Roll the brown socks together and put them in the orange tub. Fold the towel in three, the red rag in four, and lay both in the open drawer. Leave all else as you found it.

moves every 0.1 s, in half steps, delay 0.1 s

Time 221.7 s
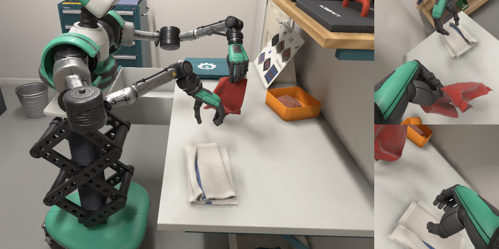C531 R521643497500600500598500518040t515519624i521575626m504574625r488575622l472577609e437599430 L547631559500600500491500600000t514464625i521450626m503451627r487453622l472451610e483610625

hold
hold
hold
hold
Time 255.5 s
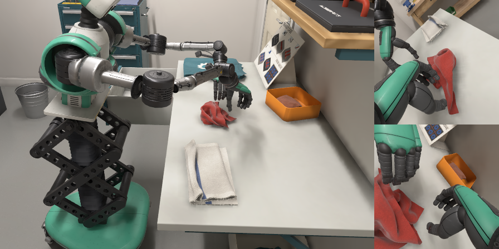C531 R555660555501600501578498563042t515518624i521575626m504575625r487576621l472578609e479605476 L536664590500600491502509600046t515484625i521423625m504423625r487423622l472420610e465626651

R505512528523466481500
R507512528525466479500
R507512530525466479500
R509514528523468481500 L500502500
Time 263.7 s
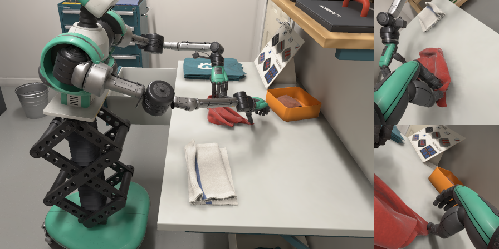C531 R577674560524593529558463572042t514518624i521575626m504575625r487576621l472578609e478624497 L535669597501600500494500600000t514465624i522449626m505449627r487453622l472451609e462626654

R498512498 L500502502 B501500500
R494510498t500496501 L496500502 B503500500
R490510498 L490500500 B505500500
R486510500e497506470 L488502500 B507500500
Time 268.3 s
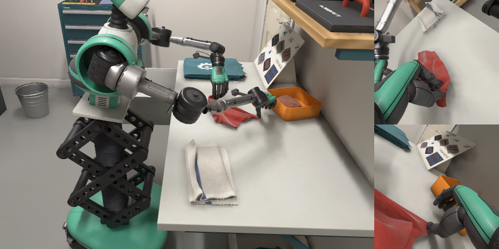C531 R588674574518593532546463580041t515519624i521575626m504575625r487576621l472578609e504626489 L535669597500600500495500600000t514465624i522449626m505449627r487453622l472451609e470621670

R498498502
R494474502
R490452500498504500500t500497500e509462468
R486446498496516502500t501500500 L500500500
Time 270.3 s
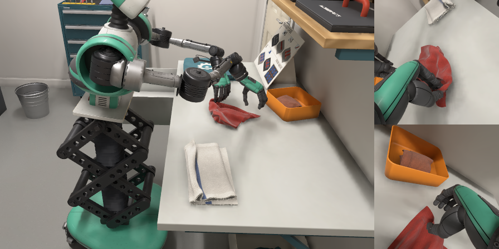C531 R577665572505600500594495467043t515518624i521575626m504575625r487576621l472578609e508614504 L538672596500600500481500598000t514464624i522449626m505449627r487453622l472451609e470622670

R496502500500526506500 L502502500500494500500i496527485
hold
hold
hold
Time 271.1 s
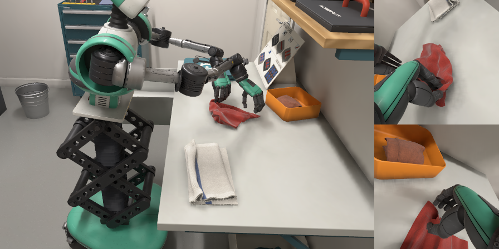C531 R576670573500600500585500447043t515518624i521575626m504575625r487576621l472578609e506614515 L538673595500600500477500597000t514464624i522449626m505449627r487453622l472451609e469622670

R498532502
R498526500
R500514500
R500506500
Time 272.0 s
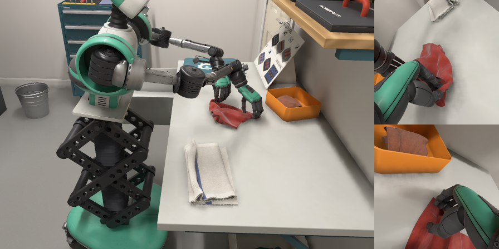C531 R576676573500600500584500446038t515520624i521573625m504573625r487574621l472576609e504617518 L538673595500600500478500597000t514464624i522449626m505449627r487453622l472451609e469622670

Rt500505500i500495500m500495500r500495500l500495500
Rt500504500i501495500r500495500l500495500
Rt500504500i501495500m500496500r500495500l500495500
Rt500505500i500495500m500495500r500495500l500495500
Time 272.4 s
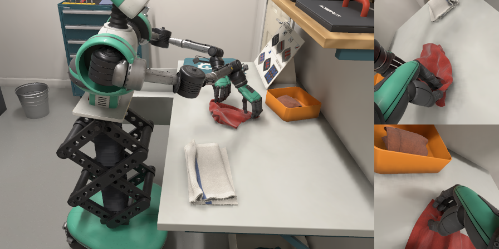C531 R576677573500600500584500446027t515525625i521567625m504567625r487567621l472570609e504617518 L538673595500600500478500597000t514464624i522449626m505449627r487453622l472451609e469622670

Rt500505500i500495500r500495500l500494500
Rt500505500i500495500m500496500r500495500l500494500
Rt500505500i500495500m500495500r500495500l500494500
Rt500505500i500496500r500495500l500494500
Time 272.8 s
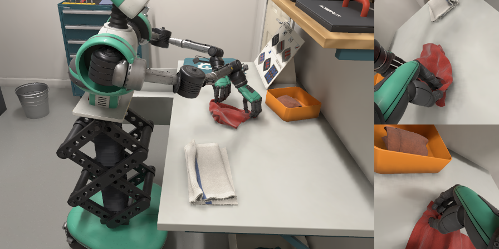C531 R576677573500600500584500446017t515531625i521562625m504563625r487562622l472563609e504617518 L538673595500600500478500597000t514464624i522449626m505449627r487453622l472451609e469622670

Rt500505500i500496500m500496500r500495500l500494500
Rt500505500i500496500m500495500r500495500l501494500
Rt500506499i500496500r500495500l501494500
Rt500506499i500495500m500495500r500495500l500494500
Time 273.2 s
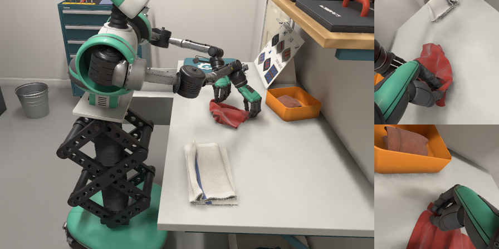C531 R576677573500600500584500446008t515535625i521557625m504558625r487556622l472557609e504617518 L538673595500600500478500597000t514464624i522449626m505449627r487453622l472451609e469622670

Rt500506500i500495500m500495500r500495500l500494500
Ri500495500m500495500r500495500
Rt500506500i500495500m500495500r500495500
Rt500502499i500493499m500494500
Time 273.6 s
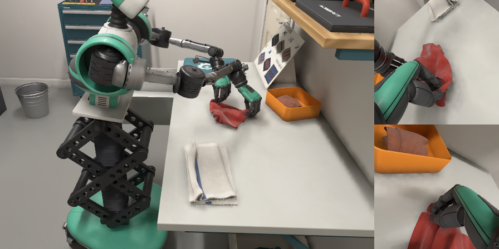C531 R576676573500600500584500446000t515538626i521553626m504553626r487550622l472549610e504617518 L538673595500600500478500597000t514464624i522449626m505449627r487453622l472451609e469622670

Rt500506498i500496499m500498499
Rt502523491i499488495m500494496
Rt504539481i497481491m501491494
Rt507549472i497475487m501488493
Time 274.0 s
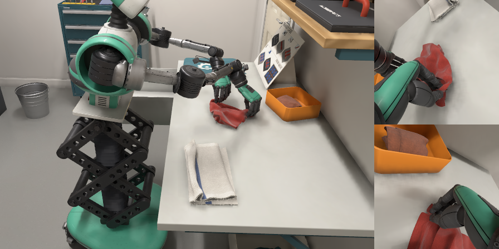C531 R576676573500600500584500446000t515537626i522551626m504550625r487547622l472549610e504617518 L538673595500600500478500597000t514464624i522449626m505449627r487453622l472451609e469622670

Rt507547472i496475487
hold
hold
R498496500 L500496500
R494478502 L500488500
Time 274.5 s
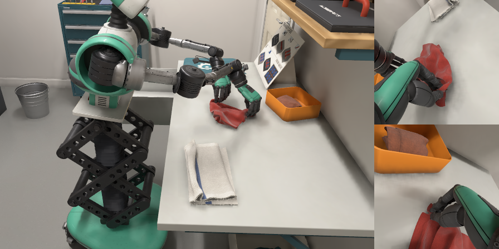C531 R576676573500600500584500446000t515541625i522552626m507551626r487547622l472549610e504617518 L538673595500600500478500597000t514464624i522449626m505449627r487453622l472451609e469622670

R490458502 L498478502
R486446500500498500500 L494470506500498500500
R482442495500494500500 L488460510500496500500
R480440491500490500500e517472457 L484450516500492500500
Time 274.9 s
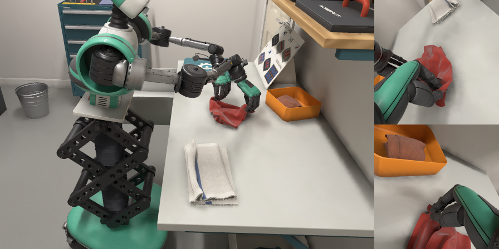C531 R574669574500600500584500446000t515541625i522552626m507551626r487547622l472549610e505615515 L538669596500600500477500597000t514464624i522449626m505449627r487453622l472451609e469621671

R478438487500488500500e519456451 L481442521500490500500
R473438483498488500500e515456450 L479438523500490500500
R478448487500490500500e509470464 L483450519500492500500
R490474492 L490474508
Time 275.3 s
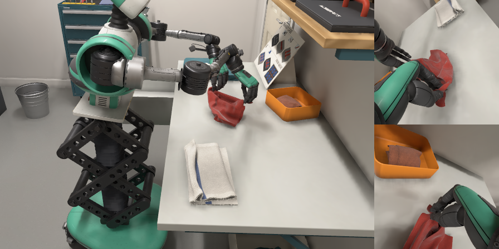C531 R569657571500600500588500453000t515541625i522552626m507551626r487547622l472549610e509608506 L534658600500600500471500596000t514464624i522449626m505449627r487453622l472451609e464614675

R498494498
L500500500
hold
hold
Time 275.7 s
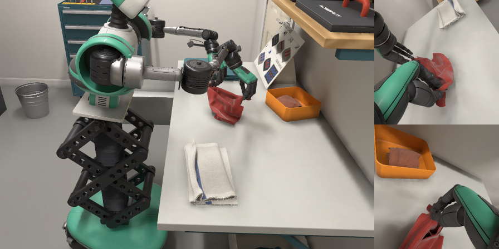C531 R568654571500600501589500455000t515541625i522552626m507551626r487547622l472549610e509606503 L533655601500600500469500595000t514464624i522449626m505449627r487453622l472451609e463612676

hold
hold
hold
hold
R496466492500490500500 L498466500500498500500
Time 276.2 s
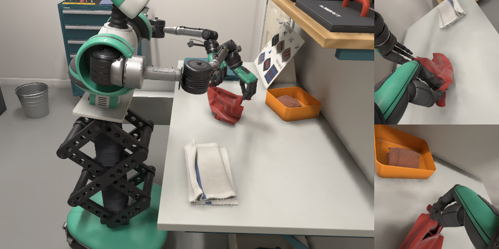C531 R568654571500600501589500455000t515541625i522552626m507551626r487547622l472549610e509606503 L533654601500600500469500595000t514464624i522449626m505449627r487453622l472451609e463612676

R492432486500478500500 L496434500500494500500
R489412480500474500500 L494414498500494500500
R489416480500474500500 L494416498500494502500
R491416480500474500500e501460460 L496418498500496502500
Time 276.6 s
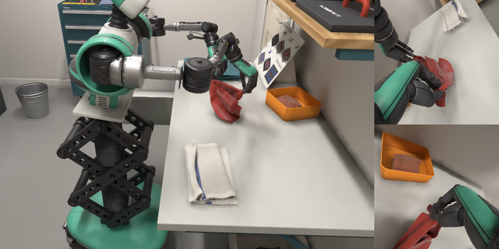C531 R567645569500600500593500463000t515541625i522552626m507551626r487547622l472549610e510602498 L533646601500600500467500594000t514464624i522449626m505449627r487453622l472451609e463609676

R493416482500474500500e499458462 L498418500500494500500
R493414482498474500500 L498418498500494500500
R493414482500476500500 L500416498500494500500
R495414480500476500500 L500416498500494502500
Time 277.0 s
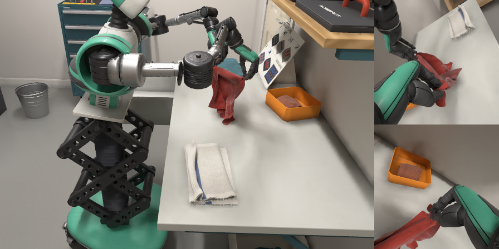C531 R565626566500600500599500483000t515541625i522552626m507551626r487547622l472549610e510595490 L532627601500600500463500593000t514464624i522448626m505449627r487453622l472451609e466607675

R497414480500478500500 L502416498500494502500
R495414482498478500500 L502416498500494502500
R497420482498478500500e494464484 L502422500502494500500e538478483
R498448486500486500500e494476484 L500450500
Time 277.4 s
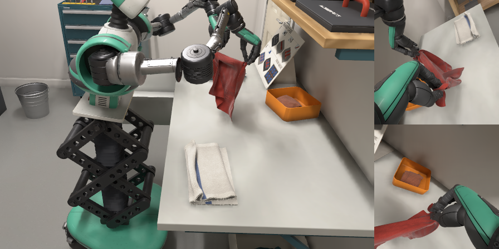C531 R563609563500600500600500499000t515541625i522552626m507551626r487547622l472549610e509588487 L532610600500600499459501591001t514464624i522448626m505449627r487453622l472451609e474606672

R500478492500494500500 L500480500
L500498502500500502500
hold
hold
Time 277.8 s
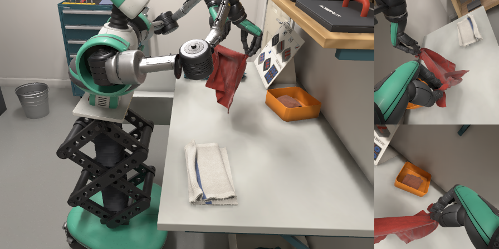C531 R563602561500600500600500505000t515541625i522552626m507551626r487547622l472549610e508585485 L533603600500600500457500591001t514464624i522448626m505449627r487453622l472451609e477603671

hold
hold
hold
hold
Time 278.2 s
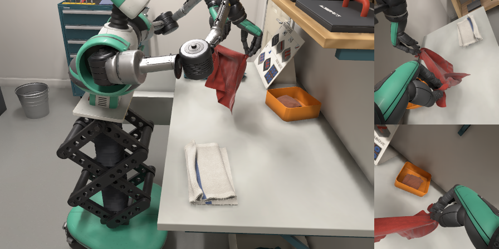C531 R563602561500600500600500505000t515541625i522552626m507551626r487547622l472549610e508585485 L533603600500600500457500590001t514464624i522448626m505449627r487453622l472451609e477603671

hold
hold
hold
hold
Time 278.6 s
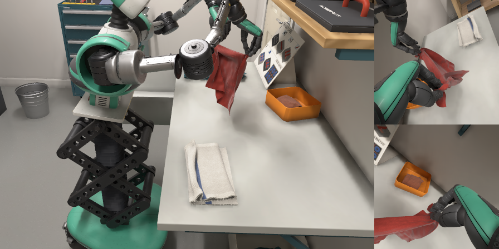C531 R563602561500600500600500505000t515541625i522552626m507551626r487547622l472549610e508585485 L533603600500600500457500590001t514464624i522448626m505449627r487453622l472451609e477603671

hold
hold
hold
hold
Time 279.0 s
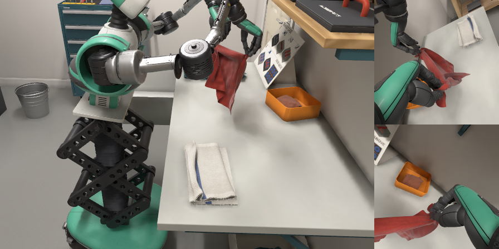C531 R563602561500600500600500505000t515541625i522552626m507551626r487547622l472549610e508585485 L533603600500600500457500590001t514464624i522448626m505449627r487453622l472451609e477603671

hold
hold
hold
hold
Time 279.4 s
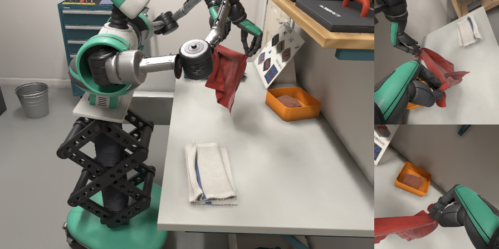C531 R563602561500600500600500505000t515541625i522552626m507551626r487547622l472549610e508585485 L533603600500600500457500590001t514464624i522448626m505449627r487453622l472451609e477603671

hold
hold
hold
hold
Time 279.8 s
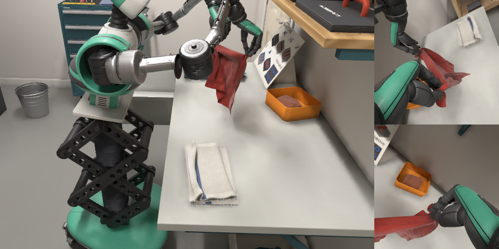C531 R563602561500600500600500505000t515541625i522552626m507551626r487547622l472549610e508585485 L533603600500600500457500590001t514464624i522448626m505449627r487453622l472451609e477603671

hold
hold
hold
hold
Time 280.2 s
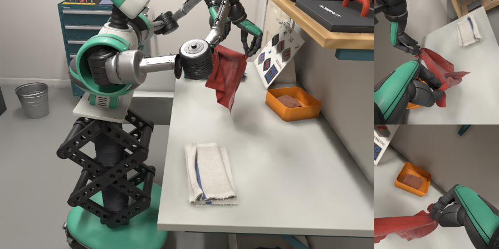C531 R563602561500600500600500505000t515541625i522552626m507551626r487547622l472549610e508585485 L533603600500600500457500590001t514464624i522448626m505449627r487453622l472451609e477603671

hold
B496500500
B484499500
B467497500
B454496500
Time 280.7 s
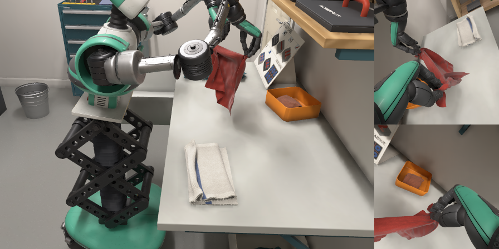C531 R562603561499600500600501505000t515541625i522552626m507551626r487547622l472549610e506585485 L532604600499600500457500590001t514464624i522448626m505449627r487453622l472451609e475603670

B448496500
B451496500
B462497499
B480498499
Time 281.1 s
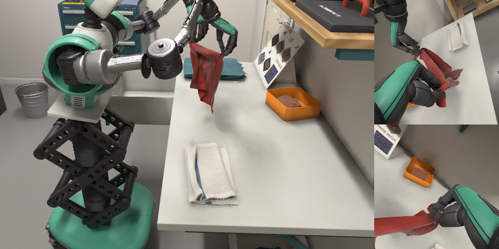C531 R537601560500600500600500505000t515541625i522552626m507551626r487547622l472549610e486585484 L507602598500600500457500590000t514464624i522448626m505449627r487453622l472451609e455603669

hold
hold
hold
hold
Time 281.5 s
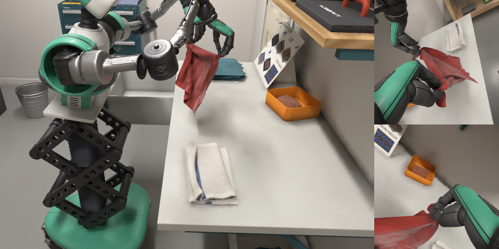C531 R537603559499600500600501505000t515541625i522552626m507551626r487547622l472549610e481585483 L507604598499600500458500591001t514464624i522448626m505449627r487453622l472451609e450603669

hold
hold
hold
hold
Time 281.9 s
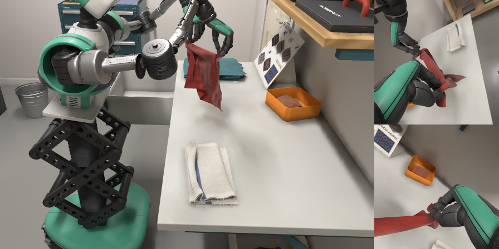C531 R535602560500600500600500505000t515541625i522552626m507551626r487547622l472549610e481585484 L505603598500600500458500591000t514464624i522448626m505449627r487453622l472451609e450603669

hold
hold
R498498500 L498498500500500500500
hold
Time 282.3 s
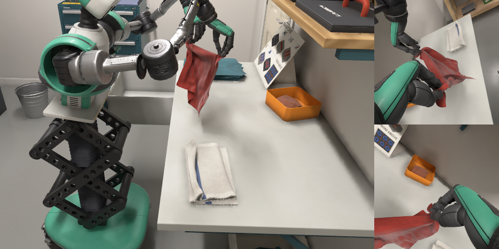C531 R536602560500600500600500505000t515541625i522552626m507551626r487547622l472549610e481585484 L506603598500600500458500591001t514464624i522448626m505449627r487453622l472451609e450603669

hold
hold
hold
R485514462500512500500 L519512481500504500500
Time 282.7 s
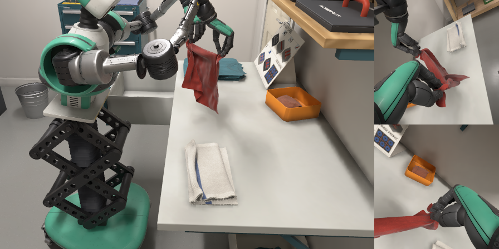C531 R536602560500600500600500505000t515541625i522552626m507551626r487547622l472549610e481585484 L506603598500600499457500590000t514464624i522448626m505449627r487453622l472451609e450603669

R472530429500524500500 L539524461500506500500
R471540413500532500500 L551532450502508500500
R478542423498532500500 L551536454502508500500
R490550446498530500500 L545546473502508500500
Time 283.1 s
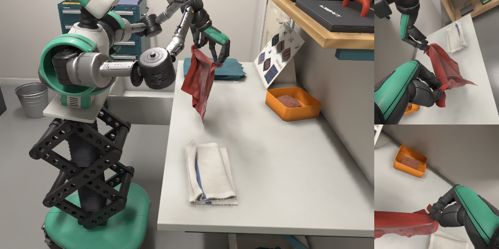C531 R531608547500600501599500489000t515541625i522552626m507551626r487547622l472549610e479588475 L513607591500600500461500592000t514464624i522448626m505449627r487453622l472451609e457606664

R509558472498528500500e498520488 L540556491
R530566499498524502500e506518516 L536566507
R547570519498522502500 L537572519
R557572528500520500500 L539576527
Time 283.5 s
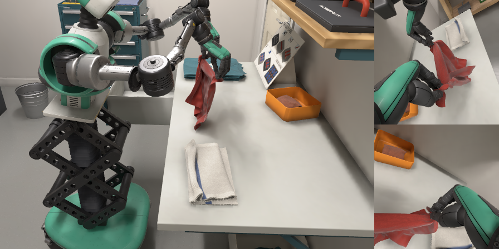C531 R534620543500600500596500470000t515542625i522553626m507551626r487547622l472549610e479593471 L521618589499600500464500593000t513464624i522448626m505448627r487453622l472451609e461610660

R559574532500518498500 L541576529
R559576532500514498500 L541578529
R555576530500514500500 L539580527
R551580528500512500500 L535584525
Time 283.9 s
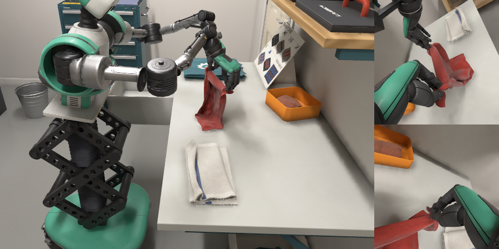C531 R546636549500600500591500459000t516542625i522553626m507551626r487547622l472549610e482599483 L529634594499600500464500593000t514464624i522448626m505448627r487453622l472451609e459614661

R549582528500510498500e504526560 L533586523
R547584527500508498500e500526560 L531588521
R543580525500506498500e498528562 L529584521
R537574521500506498500e494528560 L527578517
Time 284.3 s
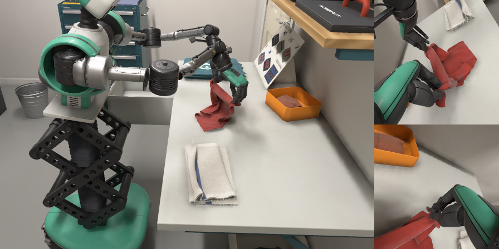C531 R556652555499600500588501453000t516542625i522553626m507551626r487547622l472549610e482604495 L536650598499600500464500593000t514464624i522448626m505448627r487453622l472451609e458620659

R533568519 L522572515
R531560517500504498500 L520566513
R526556515500504498500 L518560513
R524554515500504498500 L518556513e506510490
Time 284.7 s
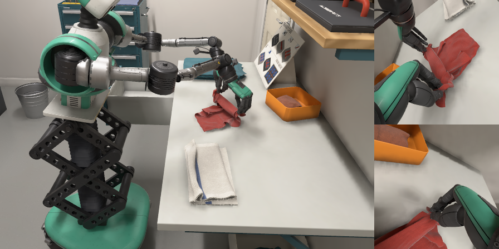C531 R562664558500600500587500451000t516542625i522553626m507551626r487547622l472549610e481610508 L540663601499600499464500593000t514464624i522448626m505448627r487453622l472451609e459624657

R522550513500504498500 L516554511
R514532508i496473486 L510536508
hold
hold
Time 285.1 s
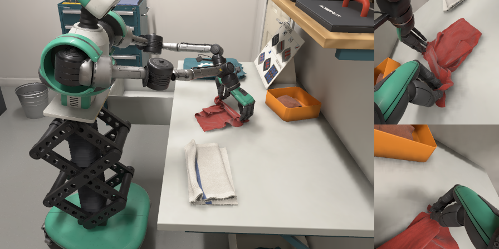C531 R566674561500600500586500449000t516542625i522553626m507551626r487547622l472549610e476612523 L544672603499600499464500593000t514464624i522448626m505448627r487453622l472451609e460626654

hold
hold
hold
hold
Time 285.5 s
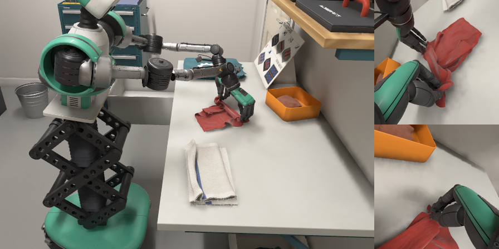C531 R566674561500600500586500449000t516542625i522553626m507551626r487547622l472549610e476612523 L544673603500600500464500593000t514464624i522448626m505449627r487453622l472451609e460626654

hold
Rt506543473 Li496528485
Rt504532483i497483492m498493495r500506501l498506501 Lt506467484i497519491m500508494r500494501l498494501
R500498500t501503496i498503498m498509499r499514501l498517501 L500498500t503493496i499497498m499489499r500486501l498486502
Rt499479500i499518500m498518500r499524501l499527500 Lt501515500i499481500m499479498r500478500l500475501
R500498500t499474500i498522499m498523500r500522499l501520499 Lt501520501i499478499r500478500
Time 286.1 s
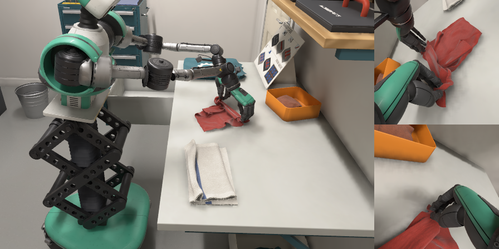C531 R566674560500600500586499449000t515542623i523555626m505555625r487556623l470559611e476612523 L544673603500600500464500593003t514462623i522445626m504443626r487444623l470442610e460626654

Rt500474501i498521499r501514499 L500498500t501524502i499478499m500483499r500486499
Rt500489500i499510499r501508499l502505499 Lt500511500i499490499m500493499r500492499l501493499
Rt500498500i499502500 Lt500502500i499498500m500497500
Rr500502500
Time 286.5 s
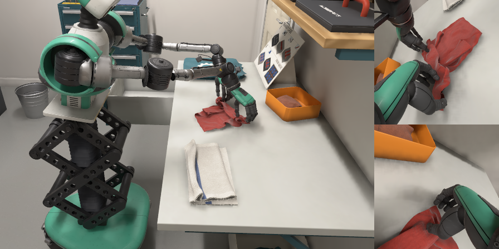C531 R566674560500600500586499449044t515517624i521577625m504575625r487575622l472576609e476612523 L544672603500600500464500593045t515483624i521423625m504424625r487426622l472424610e460626654

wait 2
R500498500
R500496500 L498496500
hold
R498494500 L500494500
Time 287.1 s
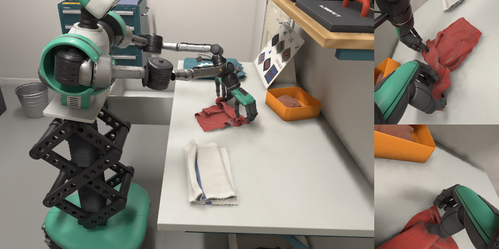C531 R566674560500600500586499449043t515518624i521575625m504575625r487576622l473577609e476612523 L544672603500600500464500593042t515482625i521425625m504424625r487425621l472422609e460626654

R500492500 L500492500
R500486498 L500486500
R500476498 L500476500
R500464498 L500464500
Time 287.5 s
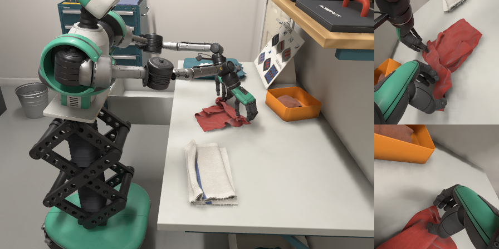C531 R566672561500600500586499449043t515518624i521575625m504575625r487576622l473577609e476612522 L544671603500600500464500593042t515482625i521425625m504424625r487425621l472422609e460626655

R500452500 L500452500
R498444500 L500444500
R498440500 L498440500
R500444500 L498442498
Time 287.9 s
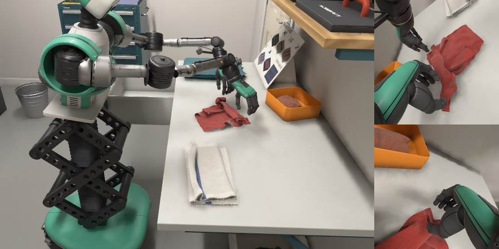C531 R567665560501600500586499448043t515518624i521575625m504575625r487576622l473577609e478608518 L544663603500600500464500593042t515482625i521425625m504424625r487425621l472422609e461623655

R500462498 L500462500
R500484500 L500484500
hold
hold
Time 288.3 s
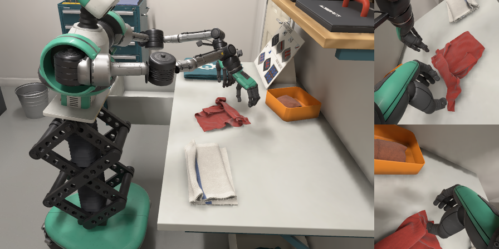C531 R566655560501600500586499448043t515518624i521575625m504575625r487576622l473577609e479605517 L544654603500600500464500593042t515482625i521425625m504424625r487424621l472422609e462621656

hold
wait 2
L498498498
hold
hold
